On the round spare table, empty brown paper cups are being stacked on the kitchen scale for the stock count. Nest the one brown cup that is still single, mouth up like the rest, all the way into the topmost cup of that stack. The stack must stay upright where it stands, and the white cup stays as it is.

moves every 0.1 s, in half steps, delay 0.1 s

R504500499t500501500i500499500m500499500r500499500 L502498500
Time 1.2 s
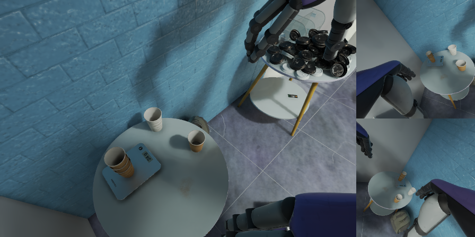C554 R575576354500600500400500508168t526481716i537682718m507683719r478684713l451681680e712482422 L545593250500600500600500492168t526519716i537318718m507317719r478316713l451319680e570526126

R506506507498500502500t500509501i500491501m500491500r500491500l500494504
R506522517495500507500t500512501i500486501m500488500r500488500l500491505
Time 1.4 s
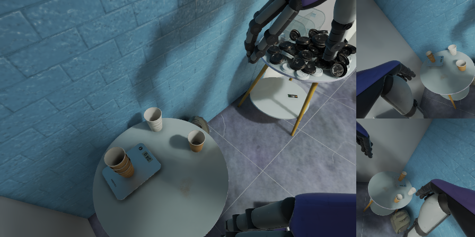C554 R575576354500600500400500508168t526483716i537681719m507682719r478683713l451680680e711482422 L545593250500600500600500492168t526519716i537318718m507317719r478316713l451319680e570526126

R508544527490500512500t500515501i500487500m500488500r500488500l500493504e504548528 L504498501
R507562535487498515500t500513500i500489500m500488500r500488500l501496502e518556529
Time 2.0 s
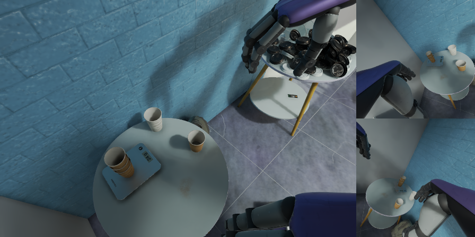C554 R573595361484598485401484505121t526509718i537654719m507658719r478658713l452663688e724503432 L545593250500600500600500492168t526519716i537318718m507317719r478316713l451319680e570526125

R475594517490498512500t500503500m500495500r500496500l500494502
R465596507494498509500t500503500i500498500m500501500
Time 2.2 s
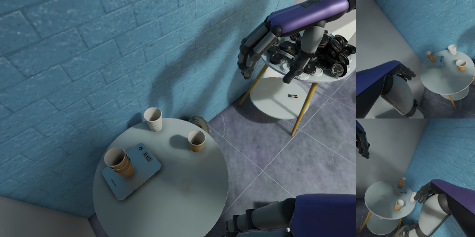C554 R570604363479596480402479504115t527511718i537651719m507653719r478654713l452658691e726507433 L545593249500600500600500492168t526519716i537318718m507317719r478316713l451319680e570526126

R456590497496500509500t499500500i500499500m500499500r500499500
R451576488497500507500t500501500i500501500m500499500r500499500
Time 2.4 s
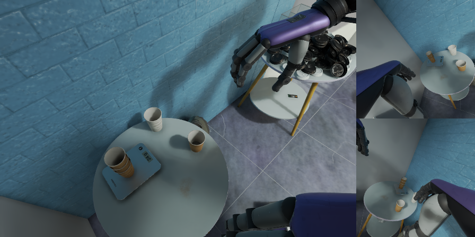C554 R565615363476594477403476503113t526512718i537650719m507653719r478652713l452656691e722516437 L545593250500600500600500492168t526519716i537318718m507317719r478316713l451319680e570526125

R450564484499502506500i500501500
R452554483
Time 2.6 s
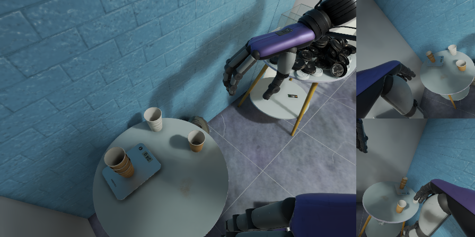C554 R559622362475594476403475503113t526512718i537651719m507652719r478652713l452656691e716529440 L545593250500600500600500492168t526519716i537318718m507317719r478316713l451319680e570526126

R455546479503504504500e431686502
R454540477504502501500e429672492
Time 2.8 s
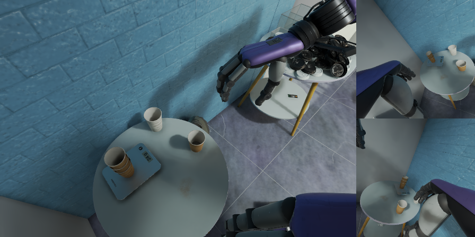C554 R554628360475594476403475504112t526513718i537651719m507652719r478652713l452656691e711544442 L545593250500600500600500492168t526519716i537318718m507317719r478316713l451319680e570526125

R450538474504502499500e418666480
R448540474505504497500
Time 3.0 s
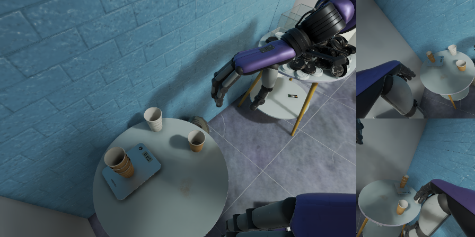C554 R548632357476594477403476504112t526513718i537651719m507652719r478652713l452656691e705559442 L545593250500600500600500492168t526519716i537318718m507317719r478316713l451319680e570526125

R445540472507504496500
R441538469509504496500
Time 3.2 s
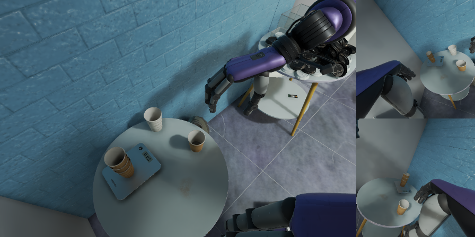C554 R543637355479595479402479504112t526513718i537651719m507652719r478652713l452656691e698573440 L545593250500600500600500492168t526519716i537318718m507317719r478316713l451319680e570526125

R436538466511504494500
R434540467512504489500
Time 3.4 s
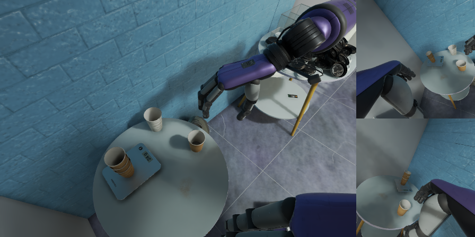C554 R536642352482597483402482505112t526513718i537651719m507652719r478652713l452656691e688585436 L545593250500600500600500492168t526519716i537318718m507317719r478316713l451319680e570526126

R430540465516506489500
R427540464516506489500
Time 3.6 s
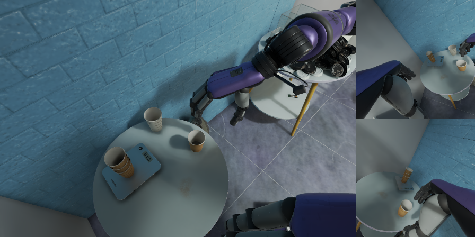C554 R529647349488598487401488506112t526513718i537651719m507651719r478652713l452656691e676595430 L545593250500600500600500492168t526519716i537318718m507317719r478316713l451319680e570526126

R432538467516504489500
R437534474516502489500
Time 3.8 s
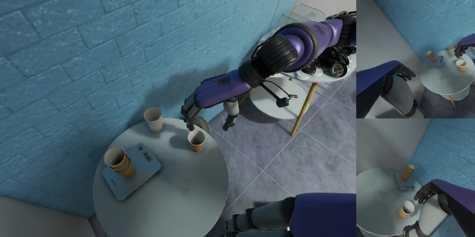C554 R522652345494600492400495507112t526513718i537651719m507651719r478652713l452656691e663602422 L545593250500600500600500492168t526519716i537318718m507317719r478316713l451319680e570526126

R449528480513502493500e416536431
R464522485508502498500e444532446
